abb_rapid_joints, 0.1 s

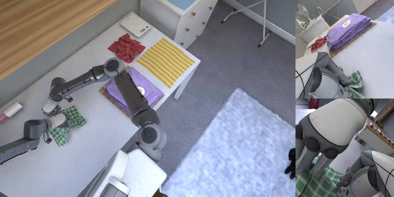R joints 77 40 -87 89 111 -39 -41, 653 -26 107, 0 3 -100, 0 100 3, 0, tips 17 39 135, 25 52 135, 9 54 135, -11 51 132. L joints 97 36 -129 102 20 8 64, 553 -25 107, 0 -3 -100, 0 100 -3, 0, tips 17 -41 135, 25 -55 136, 8 -56 137, -12 -53 132. Torso joints 714. Base. Camera 51 -51 1250, 21 -36 -91, -75 -66 9
T_ROB_R: MoveAbsJ [77.4,40.5,-86.9,88.5,111.1,-39.3,-40.9], vmax, fine, tool0;
T_ROB_R: g_MoveTo 0.0;
T_ROB_R: Set_thumb [16.5,38.6,134.5];
T_ROB_R: Set_index [25.0,52.1,135.1];
T_ROB_R: Set_middle [9.0,54.0,135.0];
T_ROB_R: Set_ring [-11.3,51.0,131.6];
T_ROB_L: MoveAbsJ [97.4,35.7,-129.1,101.6,19.8,8.0,64.3], vmax, fine, tool0;
T_ROB_L: g_MoveTo 0.0;
T_ROB_L: Set_thumb [16.9,-41.0,135.0];
T_ROB_L: Set_index [24.9,-55.4,135.8];
T_ROB_L: Set_middle [8.2,-56.4,137.3];
T_ROB_L: Set_ring [-11.6,-52.6,132.3];
Set_torso [713.7];
Set_base [0.0,0.0,0.0];

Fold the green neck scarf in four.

T_ROB_R: MoveAbsJ [79.7,41.7,-87.3,89.7,113.0,-39.8,-40.6], vmax, fine, tool0;
T_ROB_R: Set_thumb [22.2,80.7,112.1];
T_ROB_R: Set_index [18.0,28.5,122.2];
T_ROB_R: Set_middle [5.6,42.7,128.2];
T_ROB_R: Set_ring [-11.3,51.9,131.5];
T_ROB_L: MoveAbsJ [100.2,36.4,-129.8,103.2,20.3,8.6,65.5], vmax, fine, tool0;
T_ROB_L: Set_thumb [23.2,-85.0,110.9];
T_ROB_L: Set_index [19.6,-30.9,123.2];
T_ROB_L: Set_middle [5.7,-39.7,128.2];
T_ROB_L: Set_ring [-11.4,-51.2,131.6];
Set_torso [711.8];
Set_base [0.2,0.0,0.0];
